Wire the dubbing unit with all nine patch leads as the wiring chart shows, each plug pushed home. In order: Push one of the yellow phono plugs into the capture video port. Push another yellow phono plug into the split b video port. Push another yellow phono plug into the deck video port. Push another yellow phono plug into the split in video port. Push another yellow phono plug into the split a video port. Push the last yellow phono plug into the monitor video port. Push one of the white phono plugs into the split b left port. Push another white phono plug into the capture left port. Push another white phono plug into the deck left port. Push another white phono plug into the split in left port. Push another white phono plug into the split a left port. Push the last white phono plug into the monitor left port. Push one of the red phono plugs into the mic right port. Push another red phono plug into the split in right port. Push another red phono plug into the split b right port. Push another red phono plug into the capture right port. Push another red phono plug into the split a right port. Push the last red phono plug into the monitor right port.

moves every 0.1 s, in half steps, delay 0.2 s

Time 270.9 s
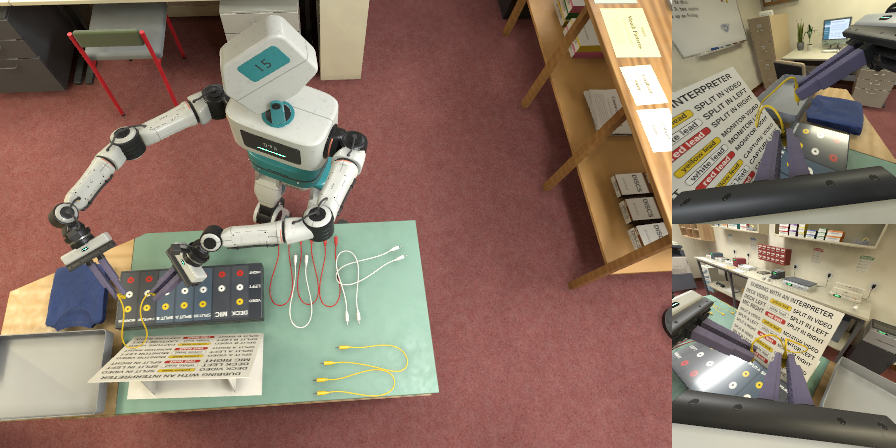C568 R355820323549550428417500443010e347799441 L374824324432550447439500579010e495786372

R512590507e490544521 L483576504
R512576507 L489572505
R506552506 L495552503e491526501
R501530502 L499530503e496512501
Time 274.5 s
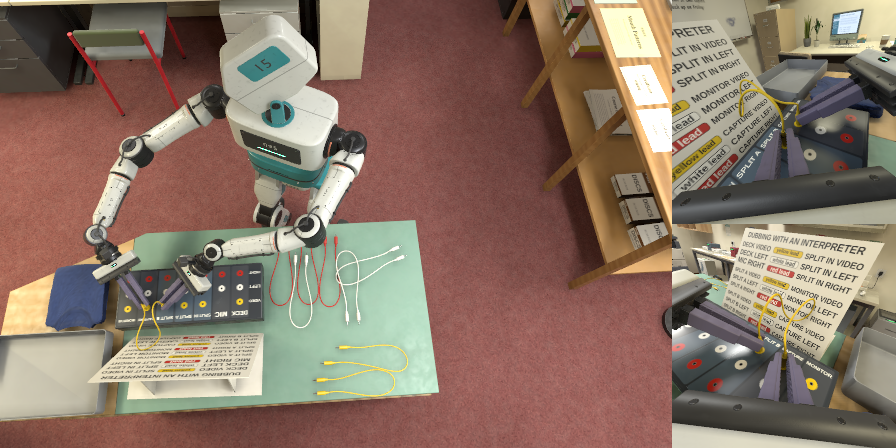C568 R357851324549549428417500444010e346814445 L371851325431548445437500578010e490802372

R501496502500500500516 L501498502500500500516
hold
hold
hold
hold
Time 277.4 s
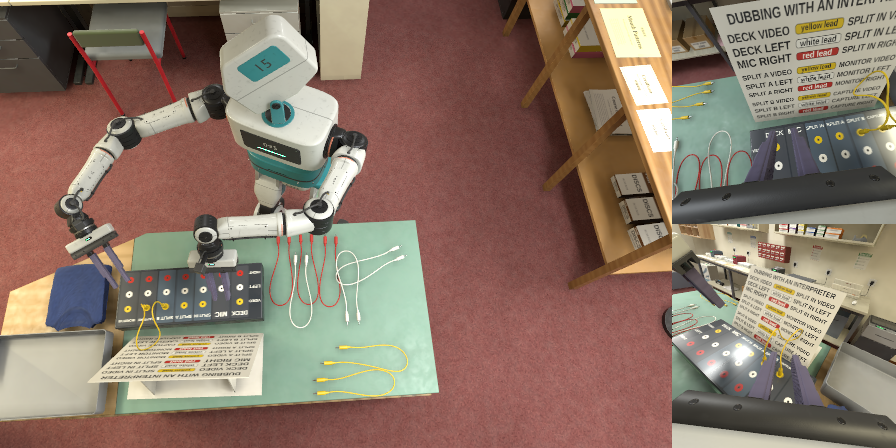C568 R350822335549549428417500444026e339802455 L428826326504589455401499490026e499778373

L572504493519468504500
L574502492519468504500
L574502492519468507500
L572502493517468508500
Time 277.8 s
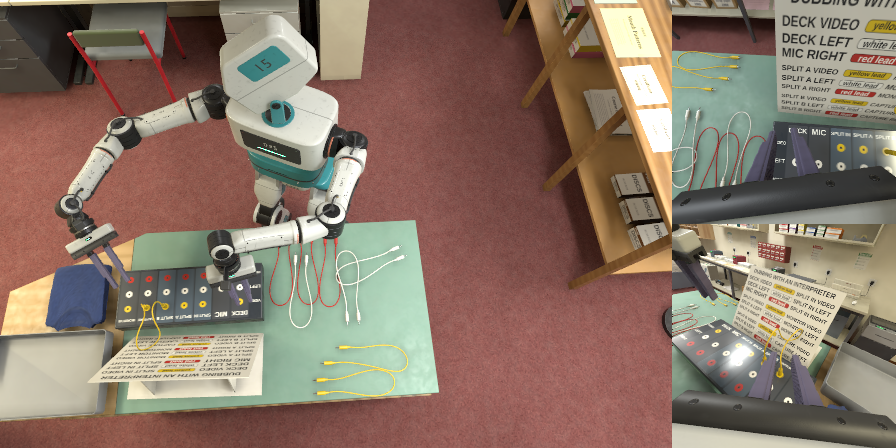C568 R350822335549549428417500444026e339802455 L447826324511596473407500463026e508779370

L569502492516468509500
L568502491517468511500
L568502491517468511500
L571500491515468512500e555498500
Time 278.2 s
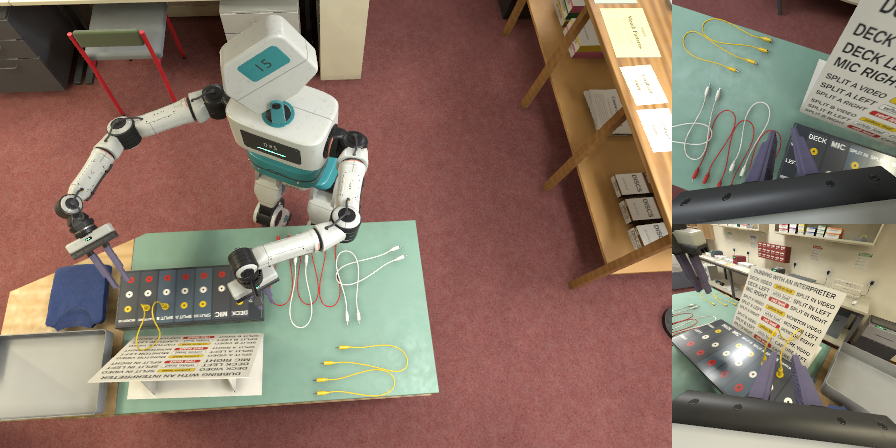C568 R350822336549549428417500444026e339802455 L461827322509599486418499443026e519780368

L568500491513468513500e558490505
L568500491513468513500e557498506
L567500489513468516500
L566500487511470517500
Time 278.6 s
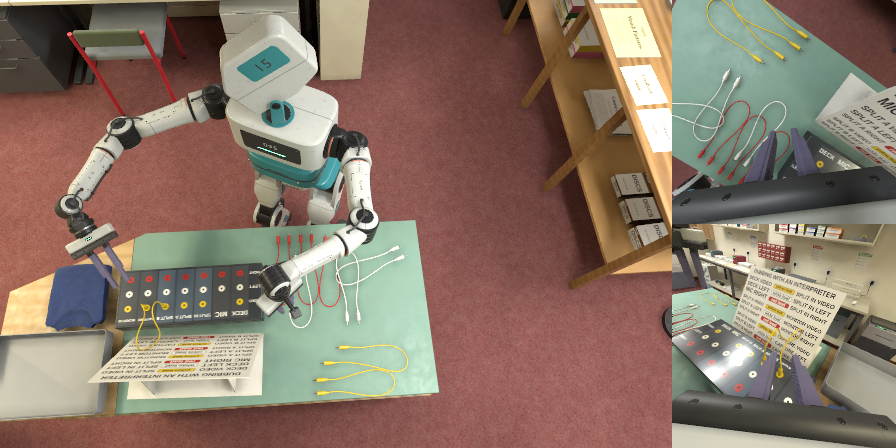C568 R350822336549549428417500444026e339802455 L478827320500600500437500423026e532780369

L563502487510470515500
L557510481510468515500
L546520472509468518500
L535530462508468519500
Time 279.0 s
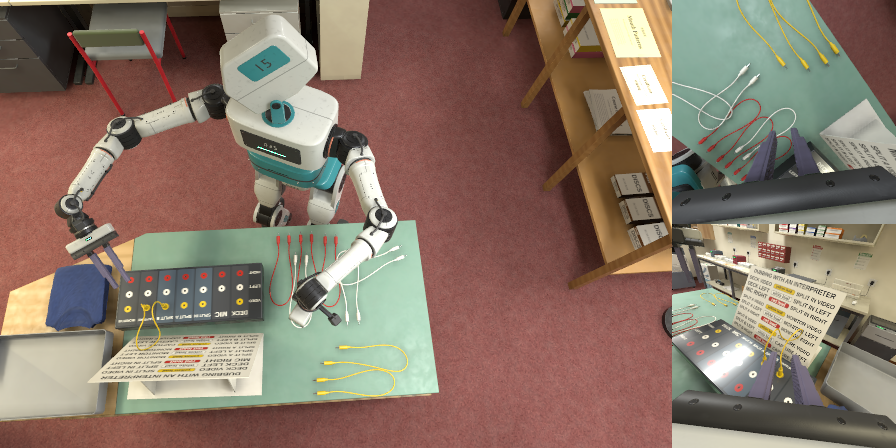C568 R350822336549549428417500444026e339802455 L492828316486599506458500409026e544784370

L528538455505468518500
L523544451504468517500
L521546448502468518500
L521544448501468519500
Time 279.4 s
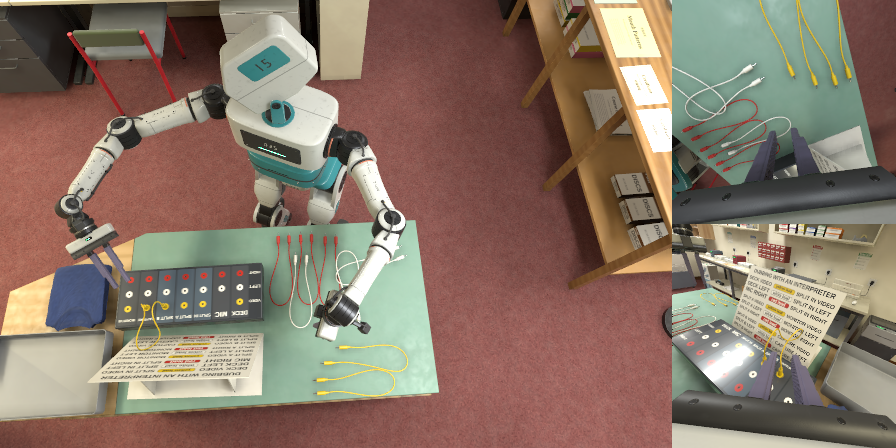C568 R350822336549549428417500444026e339802455 L499835308472596507478500402026e547790370

L521544448501468519500
L516544456499470517500
L511542466498474516500
L507534478496480512500
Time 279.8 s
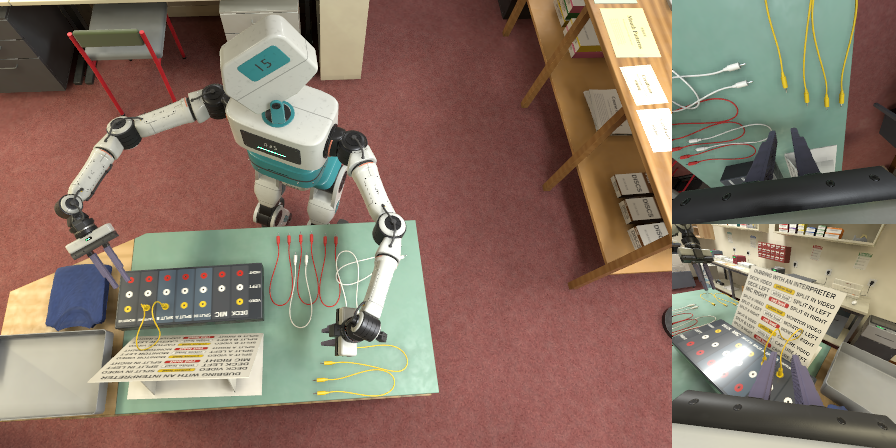C568 R350822335549549428417500444026e339802455 L503846296456590498505501400026e549796370

L503524491498486508500
L501514497499492506500
L499506498
L500502500
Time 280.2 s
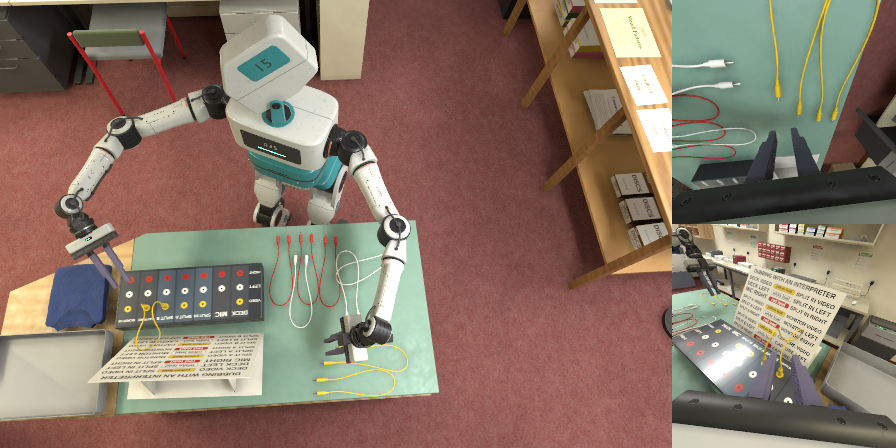C568 R350822336549549428417500444026e339802455 L504852293451587492516501401026e554800372

hold
hold
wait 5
L511506502
R500502500 L524514503
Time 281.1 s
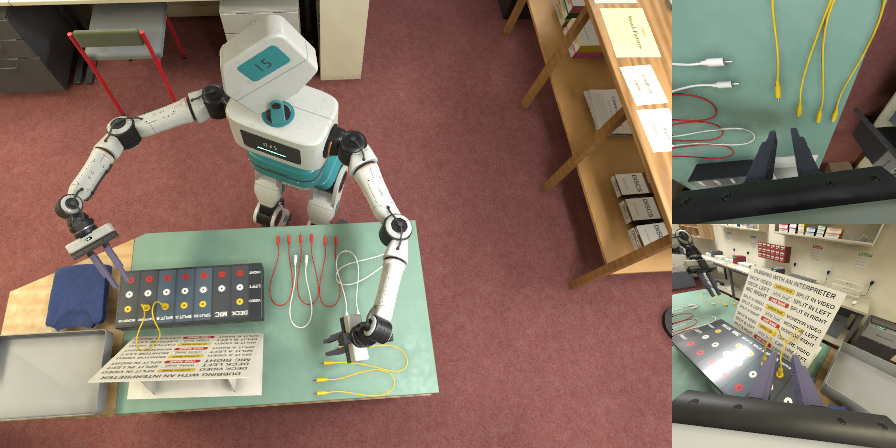C568 R350822335549549428417500444026e339802455 L504852293450586492517500401026e554801372

L539528508
L550542510
L548552511
L539554508
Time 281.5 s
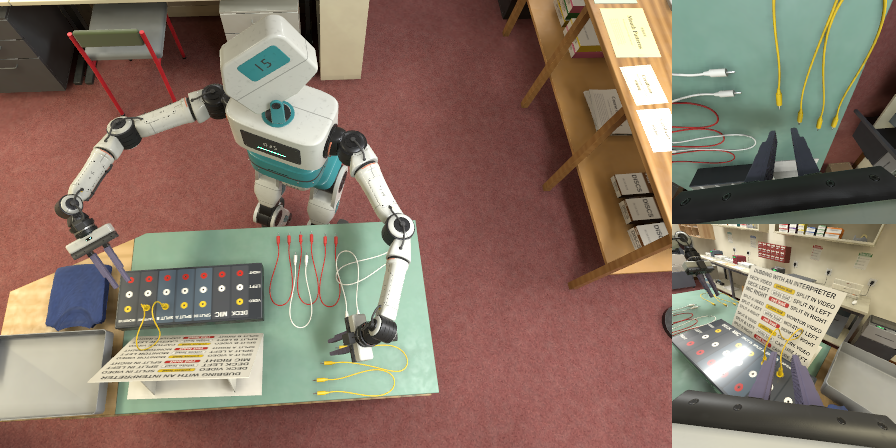C568 R350823335549549428417500444026e339802455 L511857294451587492517500401026e559803374

L525546505
L511534502
L503522501
L500512500
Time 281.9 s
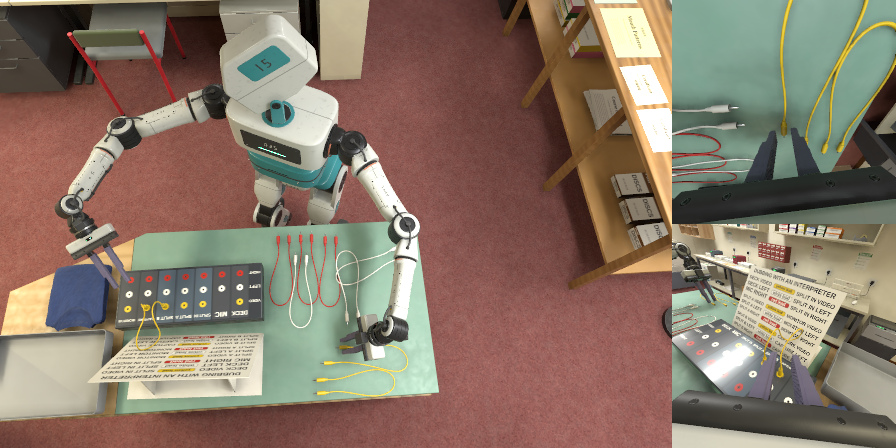C568 R350822335549549428417500444026e339802455 L518868296450586492517500401026e562807376

hold
hold
L500504500500500500474
hold
hold
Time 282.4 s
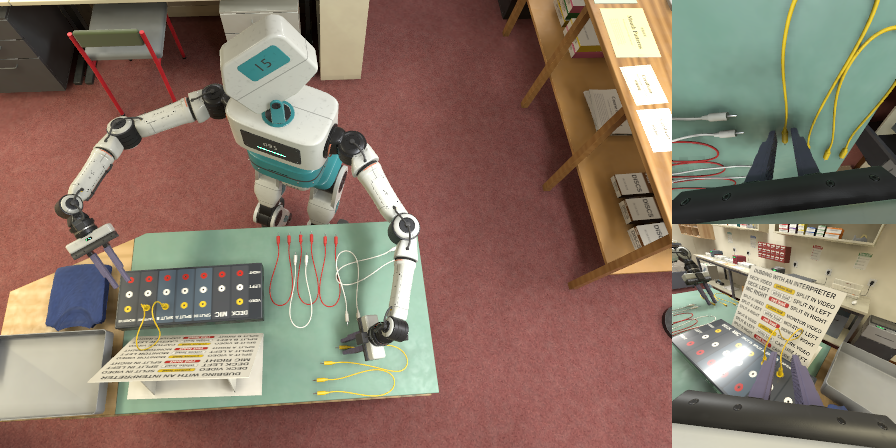C568 R350822336549549428417500444026e339802455 L518869296450586491517500401026e562808376

hold
hold
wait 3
L500494500
L500482500
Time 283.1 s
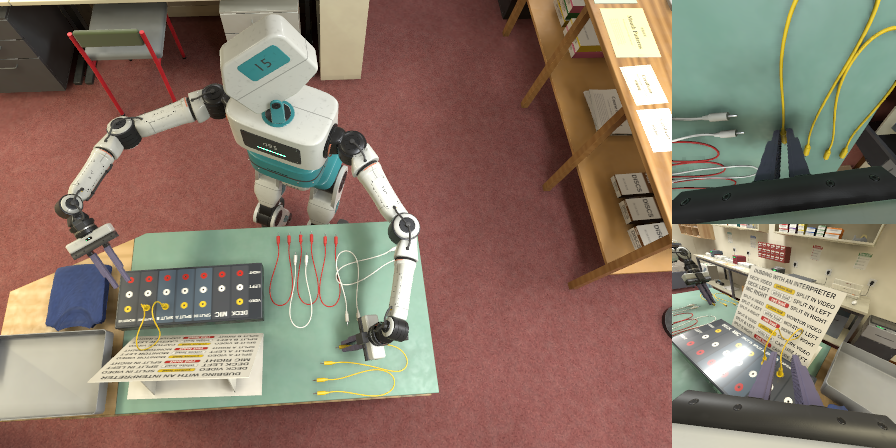C568 R350822336549549428417500444026e339802455 L518869296450586492517500401011e562808376

L500468500501500497500
R500498500 L504460502501502497500
L507458507501508494500
L511460509502512492500
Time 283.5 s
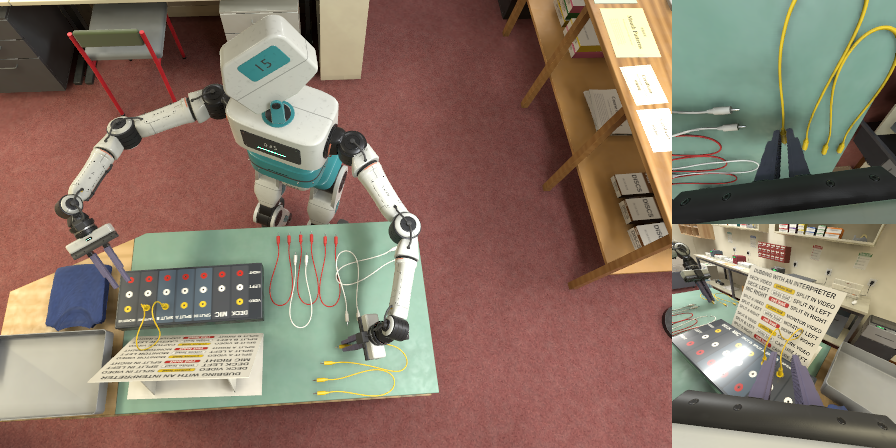C568 R350822335549549428417500444026e339802455 L518863296451587492516500401011e562805376

L512460511502514489500
L513462513502514489500
L514460514501516487500
L516456513501518487500
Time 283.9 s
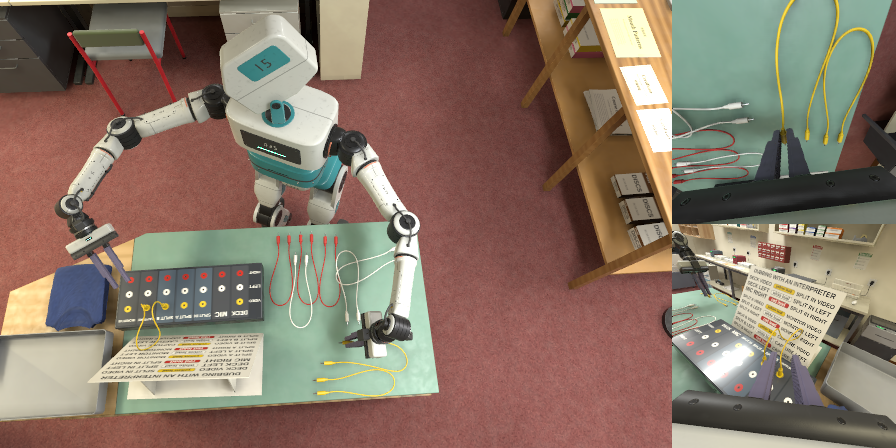C568 R350822335549549428417500444026e339802455 L521854299457590498506500400011e560800374

L520452516500520486500
L522450519498522482500
L524448518498526479500
L524448518498528479500
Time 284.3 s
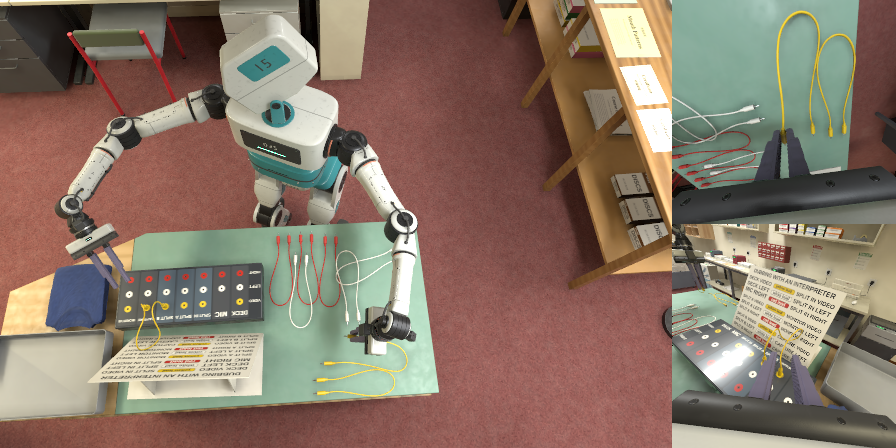C568 R350822335549549428417500444026e339802455 L526844302468595503491500400011e557794374

L523448513496528479500
L524446511495530477500
L522446507493530478500
L519446507492530481500
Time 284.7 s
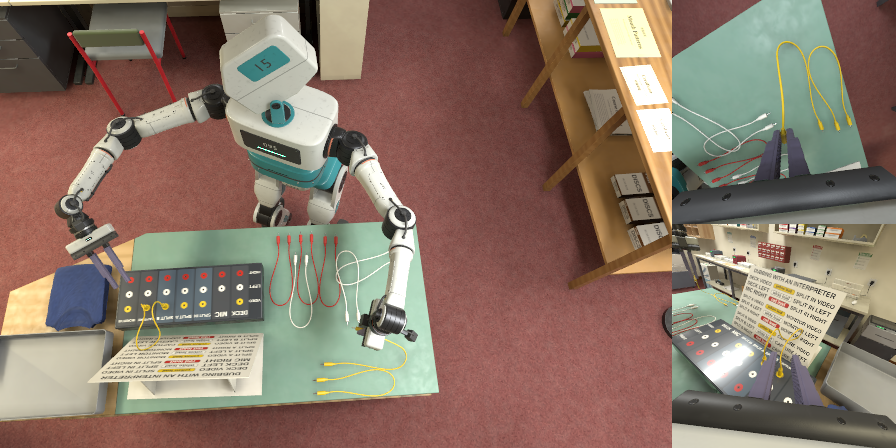C568 R350822335549549428417500444026e339802455 L531832305485599505469500405011e554786373

L518444505492530481500
L518444502491530479500
L515444497490532481500
L513444494489532483500
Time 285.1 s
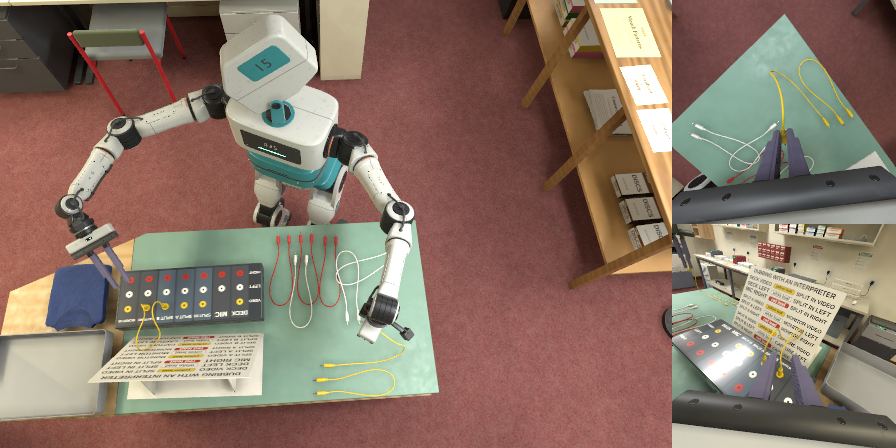C568 R350822335549549428417500444026e339802455 L536818306502600499445500417011e552780374

L509442492487530484500
L502442489486530486500
L494444487486532486500
L489444488485532488500
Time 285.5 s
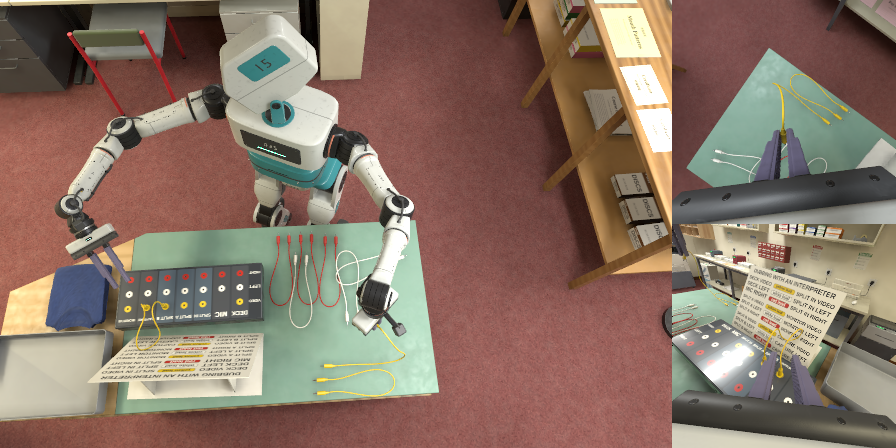C568 R350822335549549428417500444026e339802455 L537806304511599488428500430011e551774376

L487444487483532489500
L486444486483532489500
L483444485484532491500
L478442486484532494500
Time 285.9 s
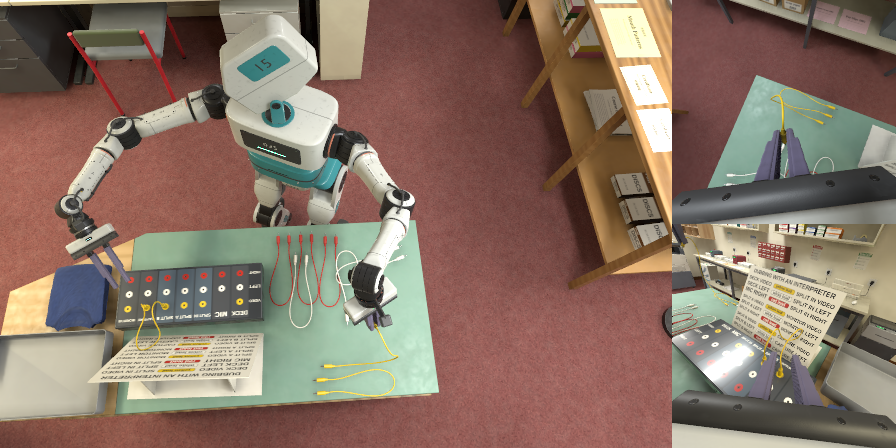C568 R350822335549549428417500444026e339802455 L535794301516595473413500450011e551769378

L472442487484532494500
L466446489482532495500
L460448493482532495500
L455448497483532497500
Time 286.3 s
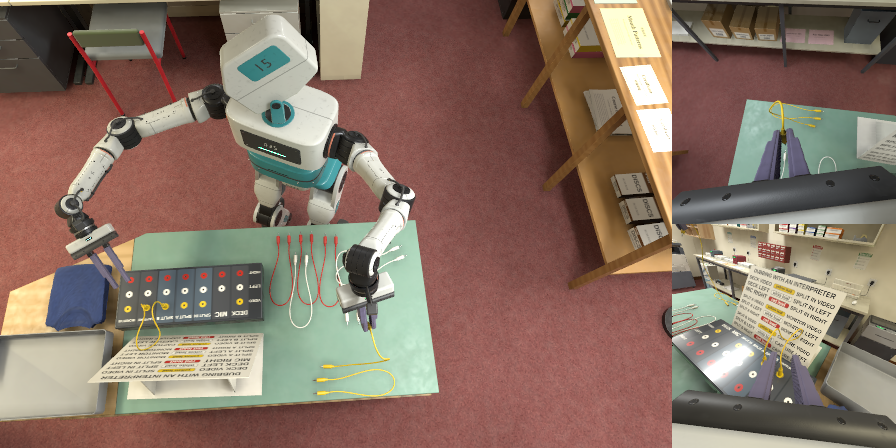C568 R350822335549549428417500444026e339802455 L528781299511590458404500474011e550765380

L448448498484534498500
L445450500486534500500
L445452503484534501500
L443450504484534501500
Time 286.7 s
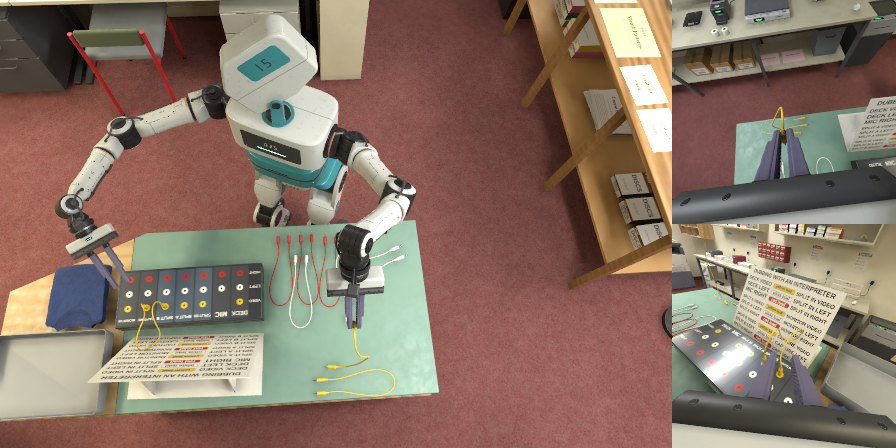C568 R350822335549549428417500444026e339802455 L516768298499583445400500502011e550762381

L442452510485534503500
L438452515486534504500
L435456521486534504500
L432458528489536505500
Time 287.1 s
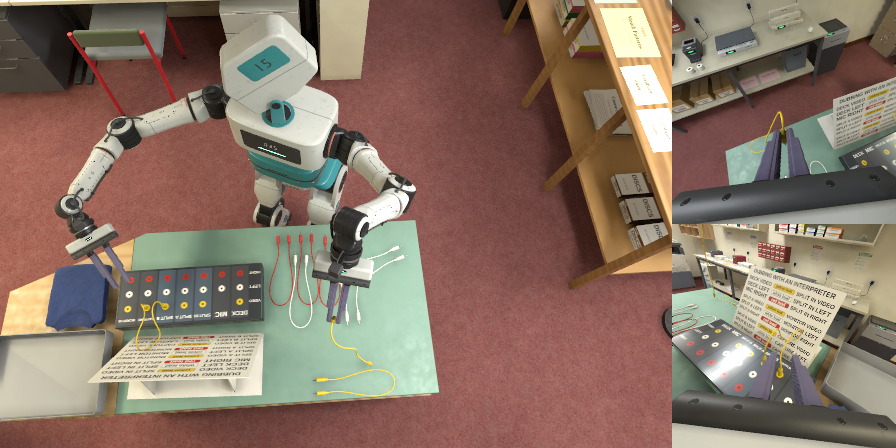C568 R350822335549549428417500444026e339802455 L504759300484577438403500525011e549760382

L431460534489536505500
L432462538490534507500
L431464541490536507500e499494506
L432464543490536507500
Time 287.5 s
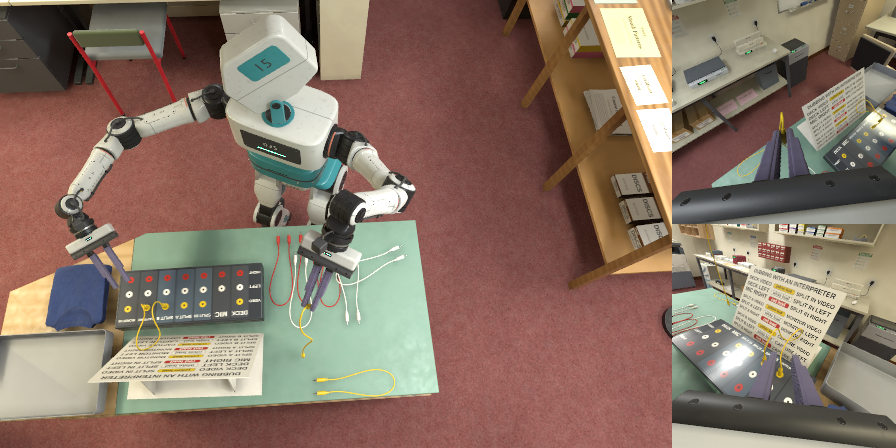C568 R350822335549549428417500444026e339802455 L487749309462570440415500553011e548759383

L433462547491536508500
R503500501 L435466550491536508500
R516500502500494500500 L439470557494536509500
R531500503500488500506 L442474565496536508500
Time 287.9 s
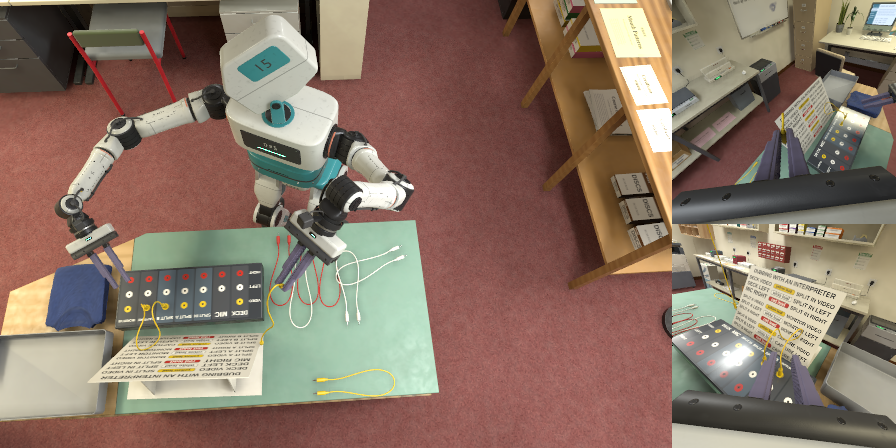C568 R350822335549549428417500444026e339802455 L474742318445564447431500572011e547758383

R556498508500480500500 L447476569496536508500
R577496511500472500511 L450476574496536508500
R588496514500468500500 L452478575497536507500
R594496515501466502504e515492468 L453480574497536507500
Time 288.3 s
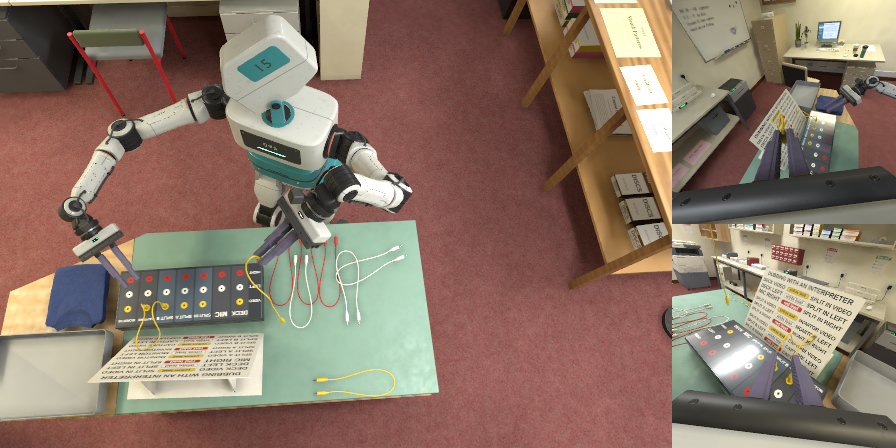C568 R362822337559549436427499432038e341803452 L462736334428558462453500588011e546759382

R595496516501464502500 L456480575497536507500
R595494516500464500500 L460480574499536506500
R592498516500466500500 L468486567499532506500
R592500516502466499500 L475490560501526504500
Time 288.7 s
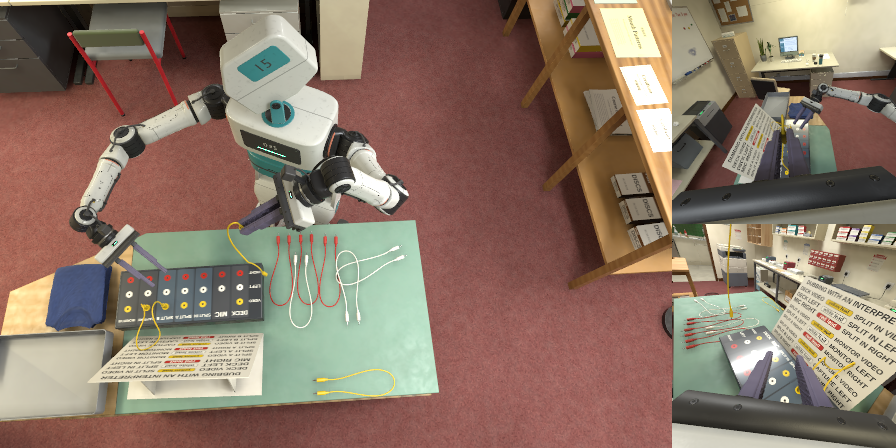C568 R386821341575550456450499413042e345802444 L451731353417554485482500598011e542759381

R593500517502466499500 L482492553501522504500
R590500517500466500503 L485494546501520504500
R590500517500466500500 L486496540501518504500
R588500516500466500500 L487496538499518503500
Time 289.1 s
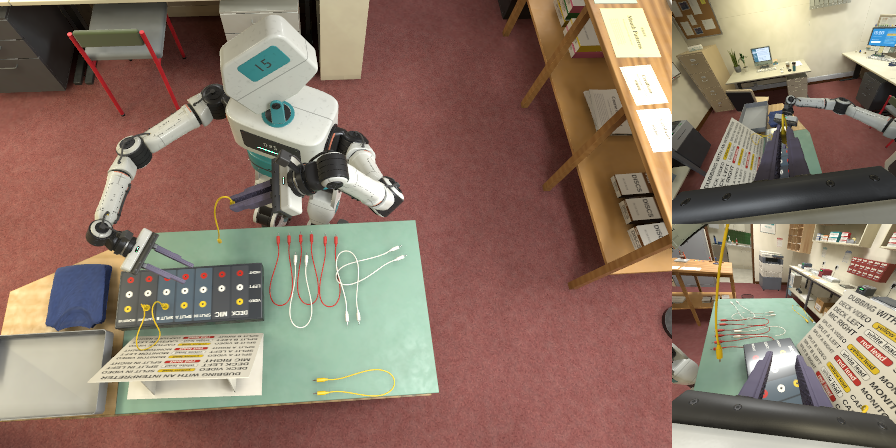C568 R406821344584550478475500403042e352802434 L447729364414551499499500600011e540760380

R577500514500470500500 L488496537501516502500
R561498512500476500500 L489496531501514502500
R540498507501484502500 L493498519
R522500504501492502500
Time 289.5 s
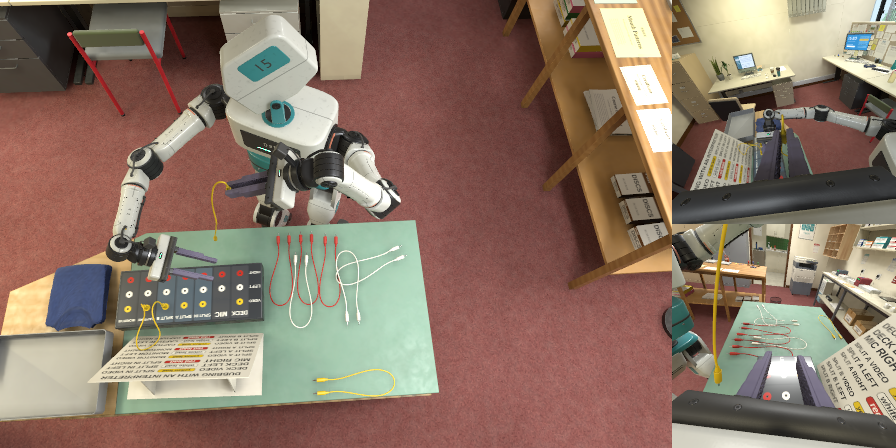C568 R421821347587550495494500400045e363801425 L445729371414550508509500600011e538760379

R511500502500496500500
hold
hold
hold
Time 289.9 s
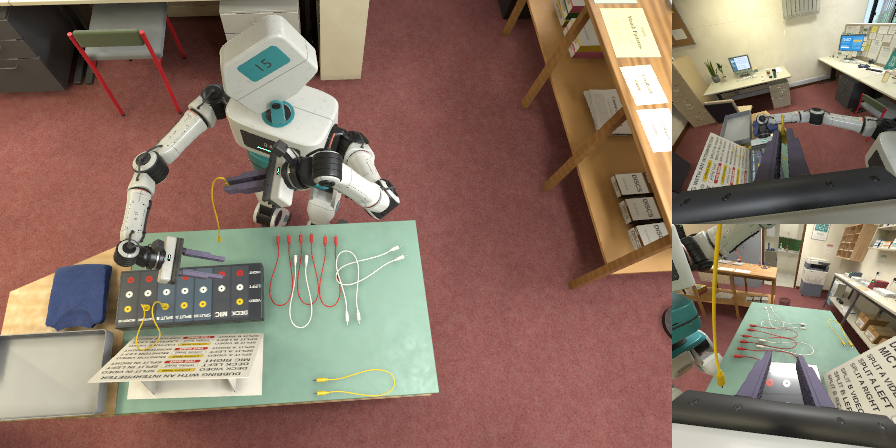C568 R424821348587550499499500400045e366800422 L444729372414550509510500599011e538760379

hold
hold
hold
hold
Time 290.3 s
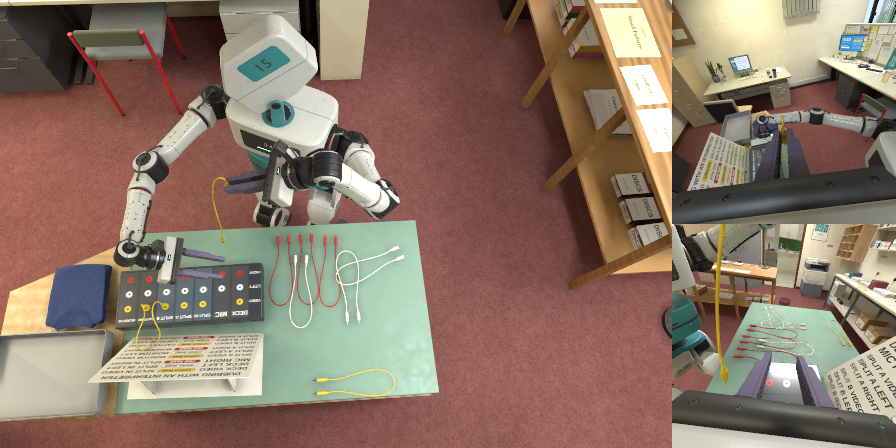C568 R424821348587550499499500400045e366800422 L444729372414550509510500600011e538760379

hold
hold
hold
hold
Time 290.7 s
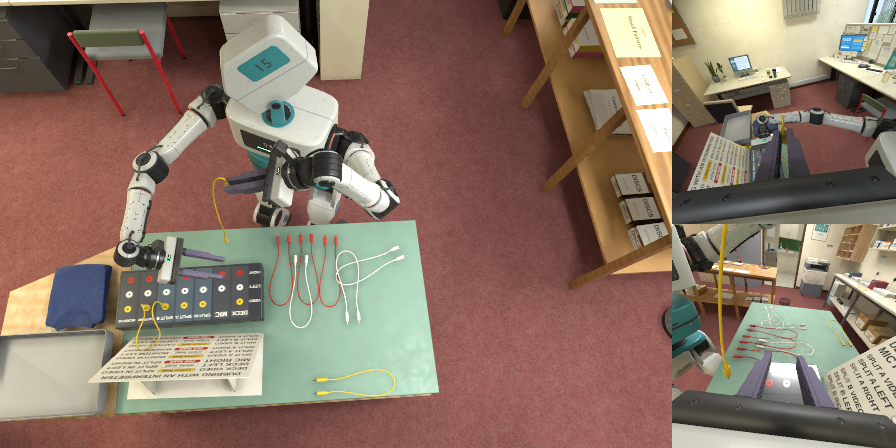C568 R424821348587550499499500400045e366800422 L444729371414550509510500600011e538760379

hold
hold
hold
hold
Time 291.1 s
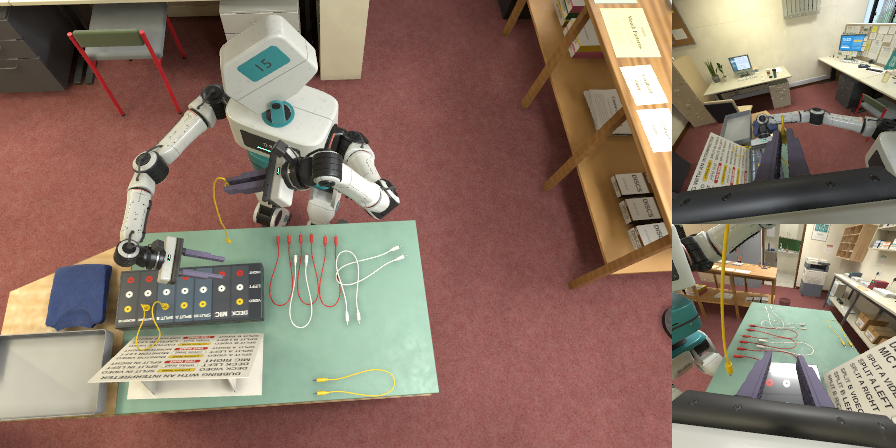C568 R424821348587550499499500400045e366800422 L444729371414550509510500600011e538760379

hold
hold
hold
hold
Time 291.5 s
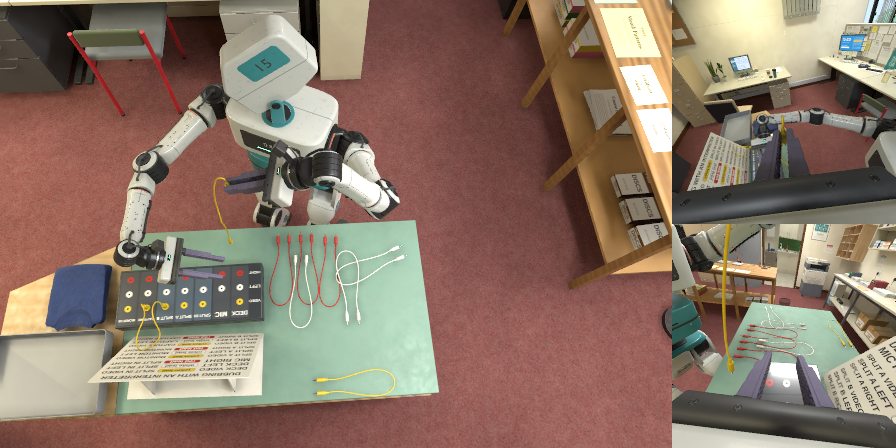C568 R424821348587550499499500400045e366800422 L444729371414550509510500600011e538760379

hold
hold
hold
hold
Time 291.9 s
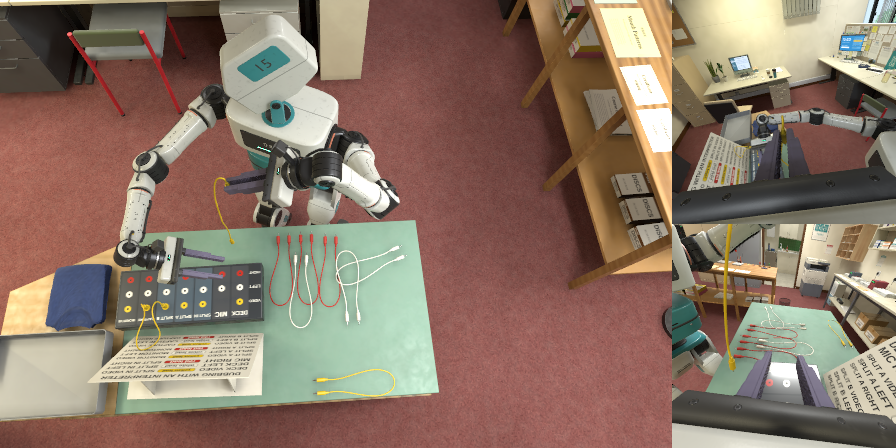C568 R424821348587550499499500400045e366800422 L444729371414550509510500600011e538760379

hold
hold
hold
hold
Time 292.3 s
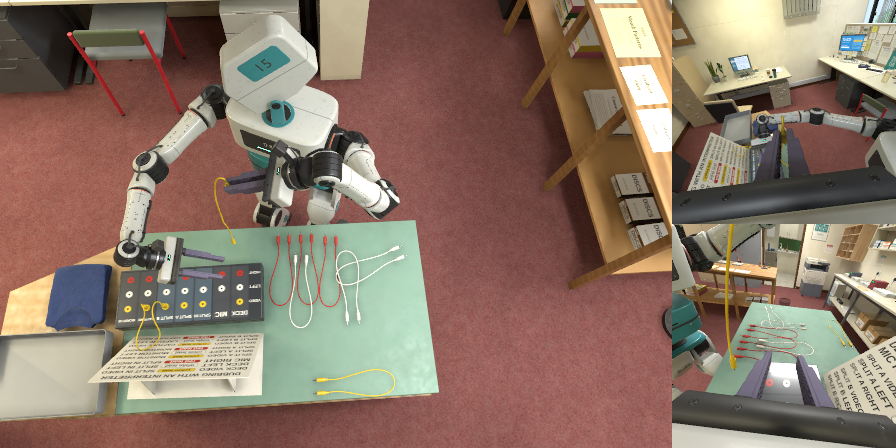C568 R424821348587550499499500400045e366800422 L444729371414550509510500600011e538760379

hold
hold
hold
hold
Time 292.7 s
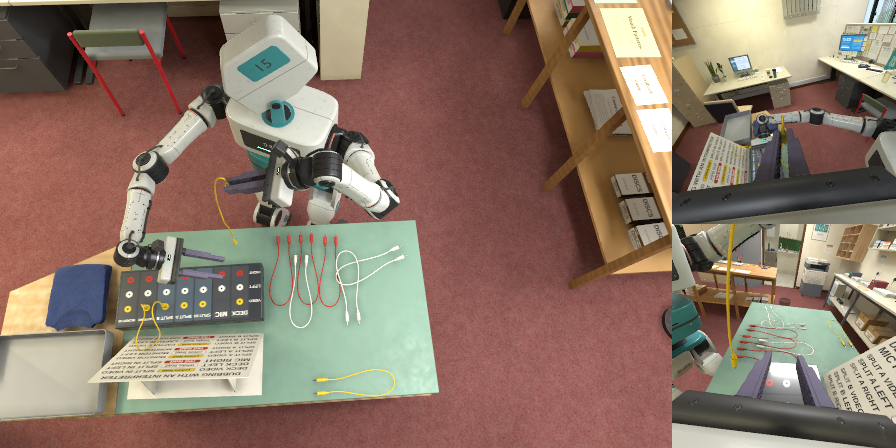C568 R424821348587550499499500400045e366800422 L444729372414550509510500600011e538760379

hold
hold
hold
hold
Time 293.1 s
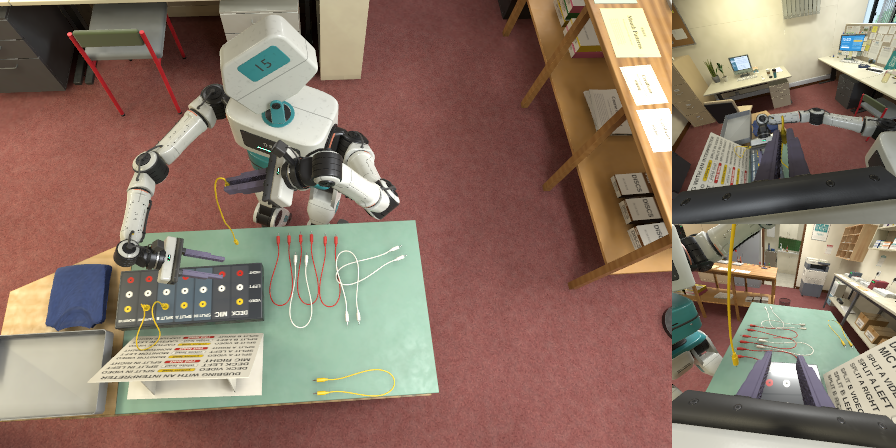C568 R424821348587550499499500400045e366800422 L444729371414550509510500600011e538760379

hold
hold
hold
hold
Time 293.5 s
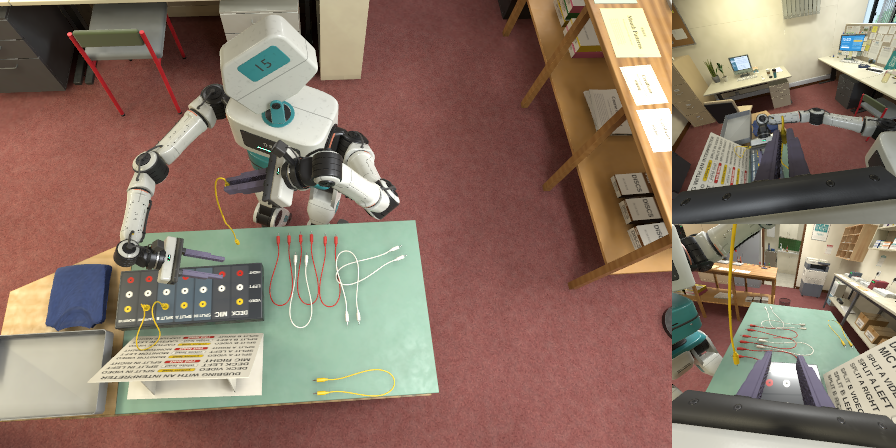C568 R424821348587550499499500400045e366800422 L444729371414550509510500600011e538760379

hold
hold
hold
hold
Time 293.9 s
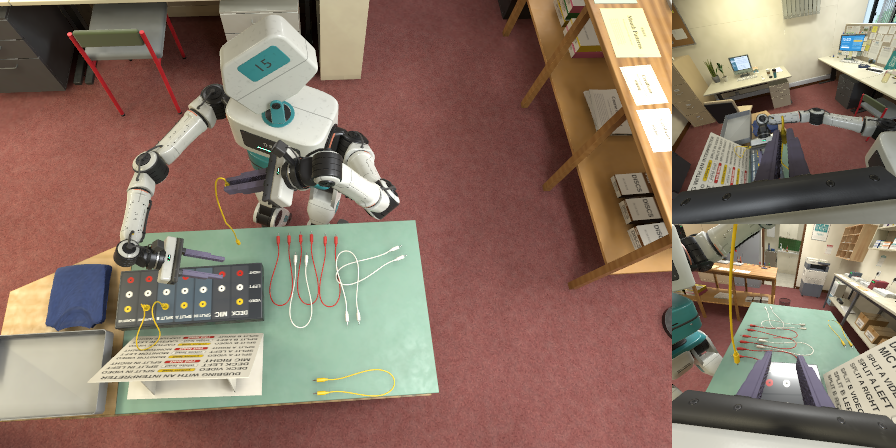C568 R424821348587550499499500400045e366800422 L444729371414550509510500600011e538760379

hold
hold
hold
hold
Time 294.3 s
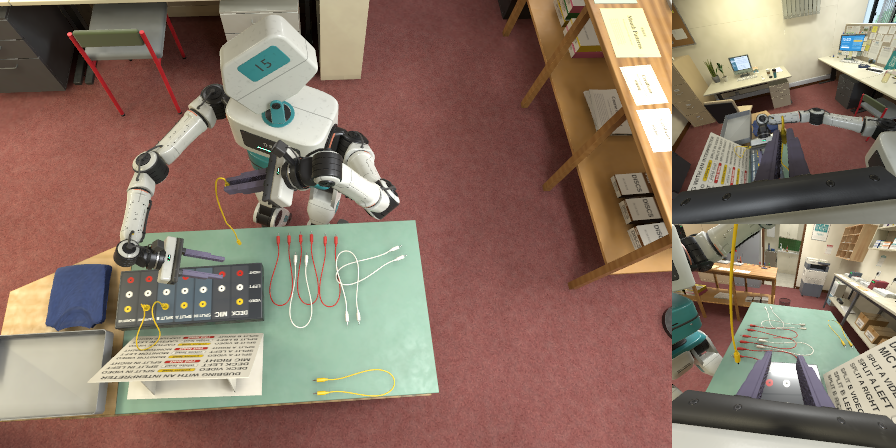C568 R424821348587550499499500400045e366800422 L444729371414550509510500600011e538760379

hold
hold
hold
hold
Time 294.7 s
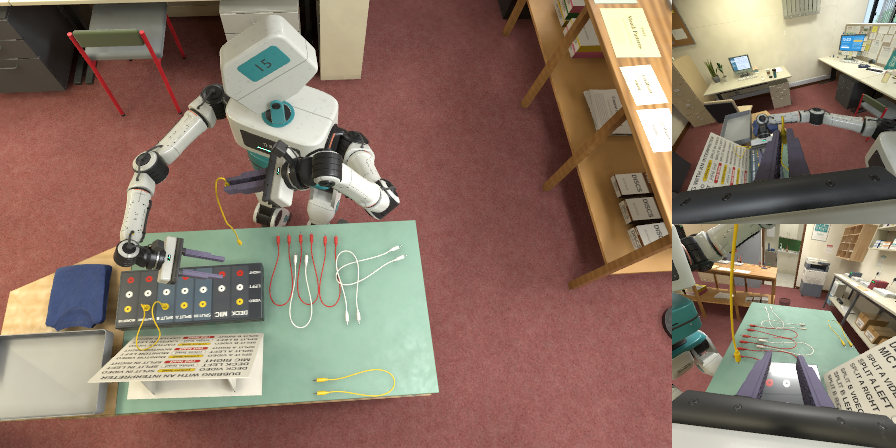C568 R424821348587550499499500400045e366800422 L444729371414550509510500600011e538760379

hold
R498504516
R498508533
R493510555502500496500e441514549
R492514575504500495500e432522564
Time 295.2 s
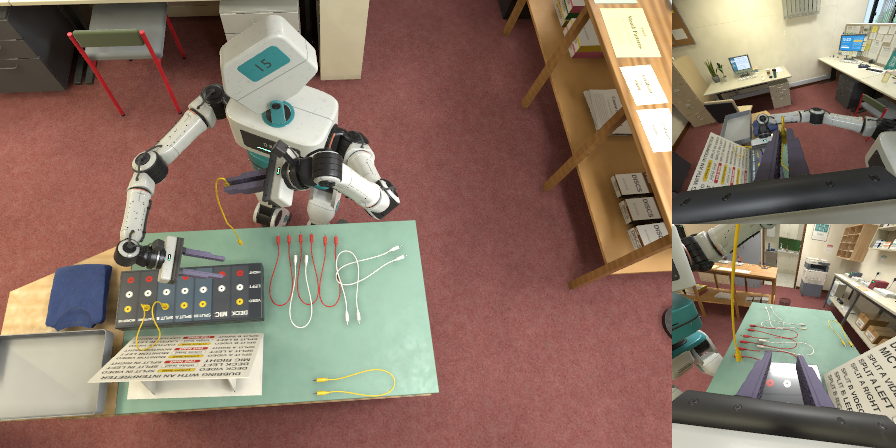C568 R424822351586550499498500400045e361802426 L444729371414550509510500600011e538760379

R495518583505500497500e437526568
R497518579505500497500e448520563
R502516561
R509514539503498498500
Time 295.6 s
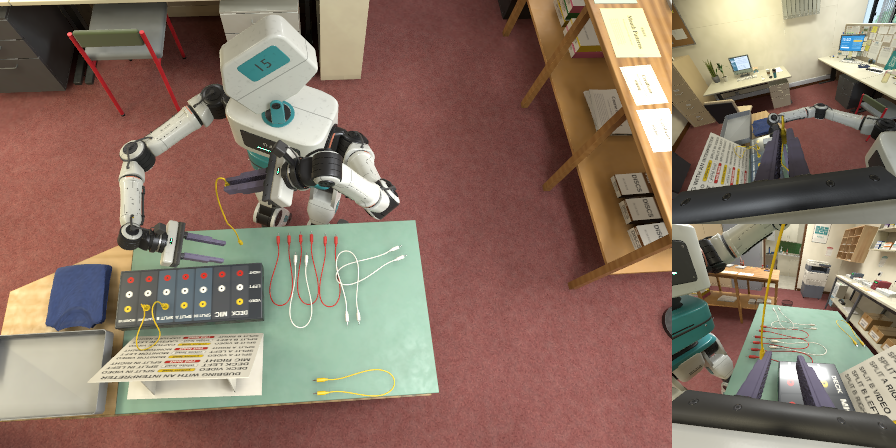C568 R423825368588548499498503400045e348806441 L444729372414550509510500600011e538760379

R512510518
R511508505
hold
R503502501
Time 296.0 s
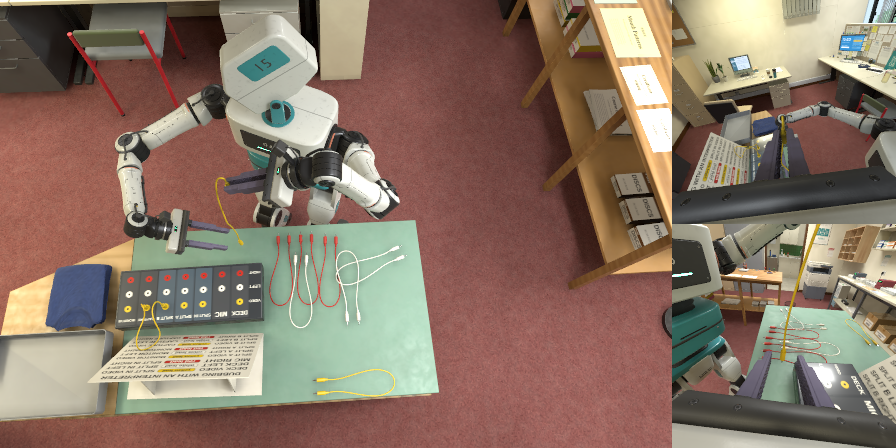C568 R425828373588547501498504400045e345808444 L444729371414550509510500600011e538760379

hold
hold
hold
R509504499499500498496
R519508499499500498490
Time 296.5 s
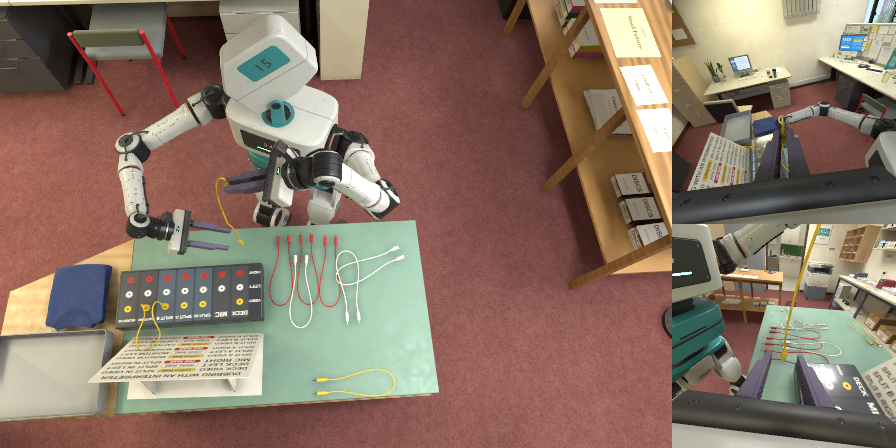C568 R425828374588547501499504400045e345808444 L444729372414550509510500600011e538760379

R529514500
R534520501500500500493
R534520501
R526514500
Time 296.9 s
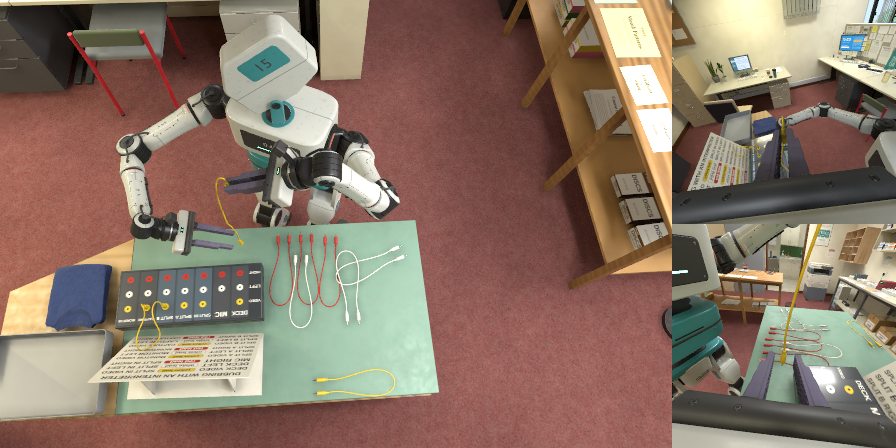C568 R431831374589547501499504400029e346810443 L444729371414550509510500600011e538760379

R514506500497500499500
R504502499
hold
R500500500500500500470
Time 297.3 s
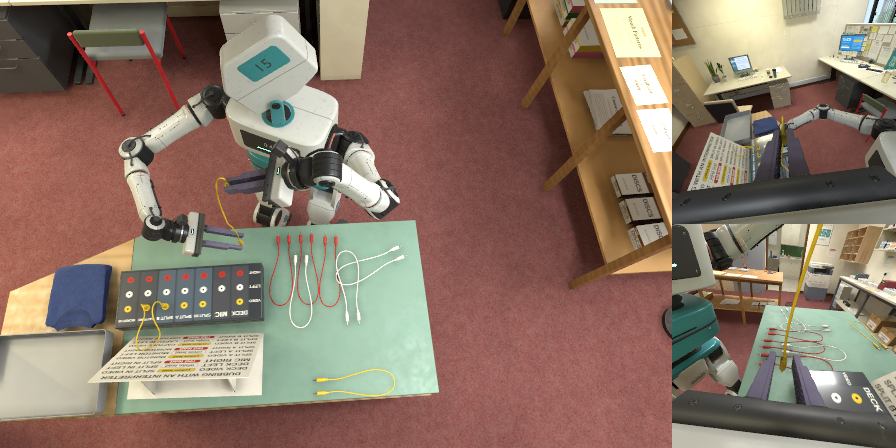C568 R435833373589546500499503400029e347812442 L444729371414550509510500600011e538760379

hold
hold
hold
hold
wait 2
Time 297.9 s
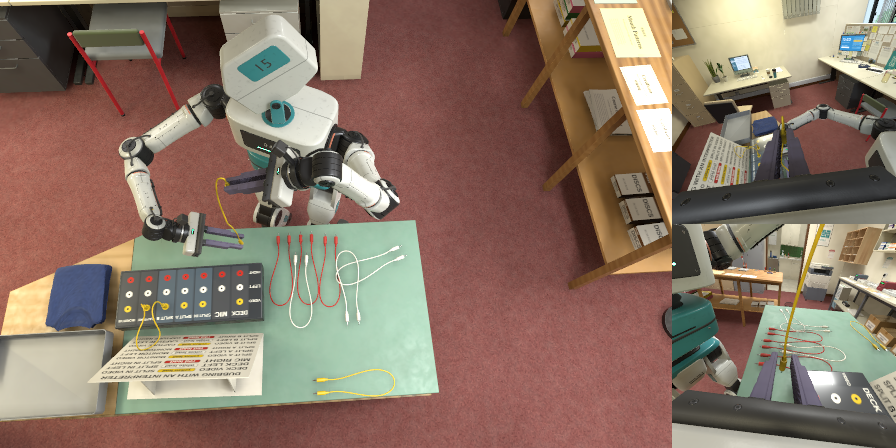C568 R435833373589546500499503400011e347812442 L444729372414550509510500600011e538760379

hold
R493496490500504500500 L497510492501496497500
R487490477500506500500 L494524480500490493500
R479482461500512500500 L488544464498482487500
R473476448500516500500 L485560452499476481500
